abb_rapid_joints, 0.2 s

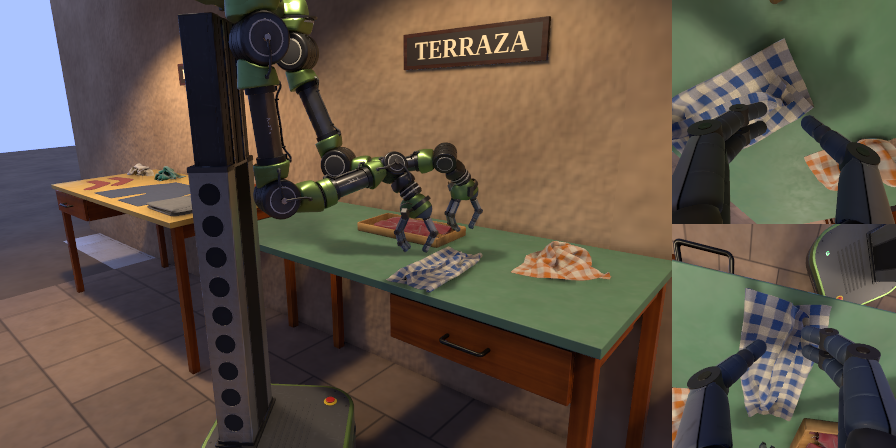R joints -32 -3 106 -32 -78 -128, 453 -54 912, 0 0 -100, -94 34 0, 38, tips 0 -28 145, 12 27 147, -12 27 147. L joints -11 14 86 -23 -67 -143, 612 162 914, 0 0 -100, 92 39 0, 37, tips 0 28 145, 12 -26 147, -12 -26 147. Torso joints 730. Base. Camera 410 -1423 1355, -13 96 -26, 99 12 -4
T_ROB_R: MoveAbsJ [-32.3,-3.2,106.3,-31.5,-77.9,-128.1], vmax, fine, tool0;
T_ROB_R: g_MoveTo 37.7;
T_ROB_R: Set_thumb [0.0,-28.0,145.1];
T_ROB_R: Set_index [11.5,26.7,146.6];
T_ROB_R: Set_middle [-11.5,26.9,146.7];
T_ROB_L: MoveAbsJ [-10.5,14.2,85.6,-22.9,-66.6,-143.5], vmax, fine, tool0;
T_ROB_L: g_MoveTo 37.0;
T_ROB_L: Set_thumb [0.0,27.7,145.2];
T_ROB_L: Set_index [11.5,-26.5,146.5];
T_ROB_L: Set_middle [-11.5,-26.2,146.7];
Set_torso [729.8];
Set_base [0.0,0.0,0.0];

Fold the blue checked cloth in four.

T_ROB_R: MoveAbsJ [-33.3,-3.9,100.8,-35.0,-76.8,-118.3], vmax, fine, tool0;
T_ROB_R: g_MoveTo 37.9;
T_ROB_R: Set_thumb [0.0,-28.2,145.0];
T_ROB_R: Set_index [11.5,27.1,147.2];
T_ROB_R: Set_middle [-11.5,27.1,146.0];
T_ROB_L: MoveAbsJ [-10.2,12.3,81.8,-17.2,-57.4,-152.8], vmax, fine, tool0;
T_ROB_L: g_MoveTo 37.9;
T_ROB_L: Set_thumb [0.0,27.6,145.6];
T_ROB_L: Set_index [11.5,-27.2,146.5];
T_ROB_L: Set_middle [-11.5,-27.3,146.1];
Set_base [0.1,-0.3,0.0];
